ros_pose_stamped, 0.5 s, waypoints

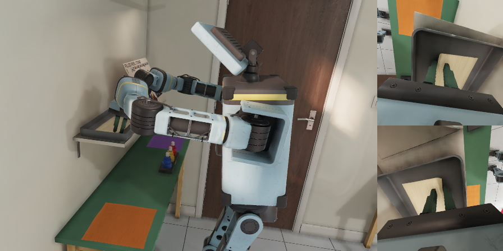R 521 -170 380, 24 -1 -97, -97 1 -24, 17. L 525 18 380, 24 -1 -97, 97 -1 24, 18. Base. Camera 128 1070 804, 9 -94 -33, -99 -12 9
right_pose: {position: {x: 0.5212, y: -0.1700, z: 0.3802}, orientation: {x: -0.697, y: 0.707, z: -0.089, w: 0.082}}
right_gripper: {position: 0.0175}
left_pose: {position: {x: 0.5247, y: 0.0179, z: 0.3801}, orientation: {x: 0.707, y: 0.697, z: 0.080, w: 0.088}}
left_gripper: {position: 0.0176}
base: {forward: 0.0000, left: 0.0000, turn_left: 0.000}

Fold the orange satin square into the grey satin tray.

right_pose: {position: {x: 0.5065, y: -0.1699, z: 0.4361}, orientation: {x: -0.692, y: 0.701, z: -0.127, w: 0.119}}
right_gripper: {position: 0.0177}
left_pose: {position: {x: 0.5109, y: 0.0183, z: 0.4371}, orientation: {x: 0.699, y: 0.695, z: 0.116, w: 0.124}}
left_gripper: {position: 0.0177}
base: {forward: 0.0000, left: -0.0002, turn_left: 0.000}
